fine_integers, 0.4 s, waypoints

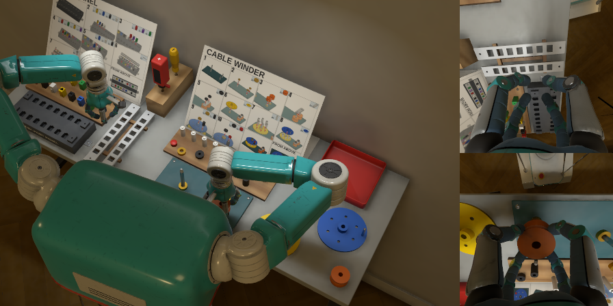R 304 -105 93, -1 0 -100, 80 60 -1, 48, tips 0 -31 123, 31 0 122, 0 30 123, -31 0 123. L 409 326 185, -1 0 -100, -84 -54 1, 28, tips 0 21 123, 21 0 123, 0 -21 123, -21 0 123. Base. Camera -544 -460 1675, 53 21 -82, 37 -93 1
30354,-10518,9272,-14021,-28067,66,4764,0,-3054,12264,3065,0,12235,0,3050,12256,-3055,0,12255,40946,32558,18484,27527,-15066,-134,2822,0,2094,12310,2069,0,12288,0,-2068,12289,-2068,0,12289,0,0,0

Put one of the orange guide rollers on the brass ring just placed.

30397,-10582,8369,-14033,-28067,55,3316,0,-1857,11862,1367,0,11635,0,1321,11688,-1331,0,11688,40949,32560,18485,27528,-15066,-134,2828,0,2021,12328,2103,0,12300,0,-2102,12301,-2102,0,12301,-1,-1,1
